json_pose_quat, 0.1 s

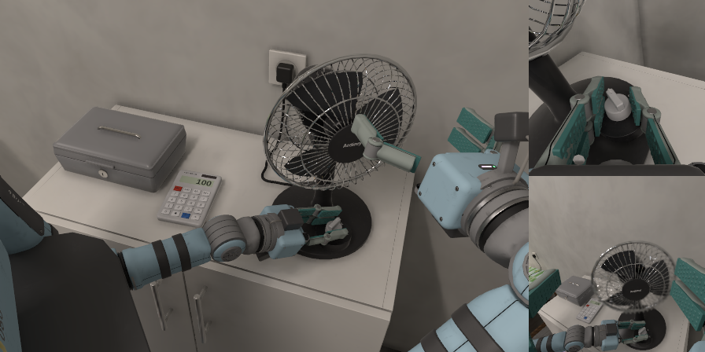R 538 -23 427, 18 98 -7, 96 -19 -20, 120. L 590 148 61, 95 0 -32, -8 -97 -22, 30. Camera 199 -339 743, 33 66 -68, 90 -44 1
{"right": {"position": [0.538, -0.023, 0.427], "rotation": [0.487, -0.608, -0.407, -0.477], "gripper": 0.120}, "left": {"position": [0.590, 0.148, 0.061], "rotation": [0.069, -0.806, 0.098, -0.580], "gripper": 0.030}}

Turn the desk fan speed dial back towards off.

{"left": {"position": [0.589, 0.147, 0.061], "gripper": 0.026}}
